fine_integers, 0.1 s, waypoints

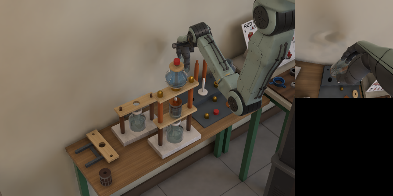R 576 -190 312, 1 -1 -100, 84 -55 1, 50, tips 20 21 149, 30 91 150, 8 90 150, -13 51 67. Base. Camera -410 994 1509, 53 -51 -68, -71 -71 -2
57591,-19027,31175,27553,14880,103,5034,1958,2083,14869,3038,9056,14994,796,8998,14993,-1341,5146,6743,0,0,0

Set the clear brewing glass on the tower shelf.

59707,-9511,33929,27868,14473,50,3625,2058,4024,14558,2946,8085,14856,733,8033,14762,-1336,5065,6792,4,0,0
